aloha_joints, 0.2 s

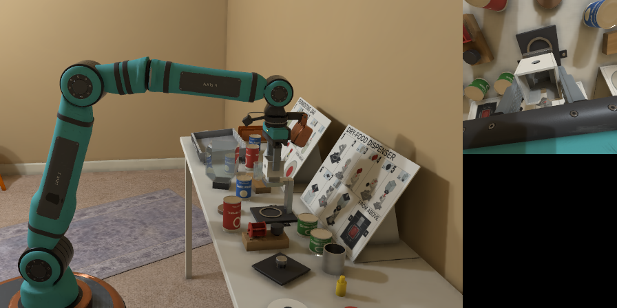R joints 32 11 84 0 84 -10, 666 -380 178, 0 0 -100, 38 92 1, 51. Camera -195 -1412 644, 54 78 -31, 83 -56 3
[0.563, 0.197, 1.473, 0.006, 1.468, -0.171, 0.47]

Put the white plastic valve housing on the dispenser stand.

[0.563, 0.197, 1.497, 0.006, 1.444, -0.171, 0.38]
